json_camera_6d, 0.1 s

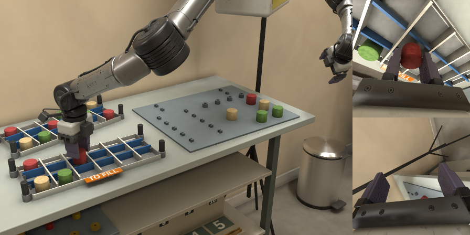R 585 -186 1573, -6 33 94, 23 92 -31, 94. L -282 94 1190, 0 91 42, 45 -37 81, 37. Base. Camera 644, 0 -91 -42
{"right": {"position": [0.585, -0.186, 1.573], "rotation": [0.972, -0.193, 0.135, 0.226, 0.924, -0.309], "gripper": 0.094}, "left": {"position": [-0.282, 0.094, 1.190], "rotation": [-0.892, -0.189, 0.411, 0.452, -0.375, 0.809], "gripper": 0.037}, "base": [0.000, 0.000, 0.000]}

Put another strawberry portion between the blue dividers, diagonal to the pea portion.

{"right": {"position": [0.585, -0.187, 1.573], "rotation": [0.972, -0.193, 0.135, 0.226, 0.924, -0.309], "gripper": 0.094}, "left": {"position": [-0.282, 0.107, 1.196], "rotation": [-0.892, -0.189, 0.411, 0.452, -0.374, 0.810], "gripper": 0.033}, "base": [0.000, 0.000, 0.000]}
